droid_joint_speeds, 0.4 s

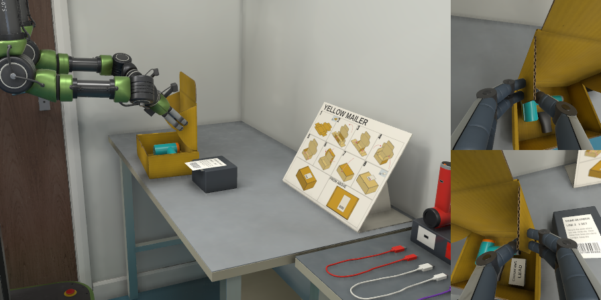R joints 1 -7 92 64 -64 46, 556 -109 981, 68 23 -69, 16 -97 -17, 0, tips 0 -7 145, 12 9 145, -12 9 146. L joints 6 -6 92 65 -68 44, 555 133 980, 68 -23 -69, -16 -97 17, 0, tips 0 8 145, 12 -7 146, -12 -9 146. Torso joints 824. Base. Camera 193 -1721 1429, 29 90 -31, 95 -30 0

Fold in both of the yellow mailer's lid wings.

[0.15, -0.11, -0.43, 0.74, -0.05, -1.37, 1.00, 0.000, 0.000, 0.000, 0.000, 0.000, 0.000, 0.000, 0.000, 0.000, 0.17, -0.10, -0.43, 0.65, -0.08, -1.31, 1.00, 0.000, 0.000, 0.000, 0.000, -0.004, 0.001, 0.000, -0.003, 0.001, 0.000, 0.000, 0.000, 0.000]
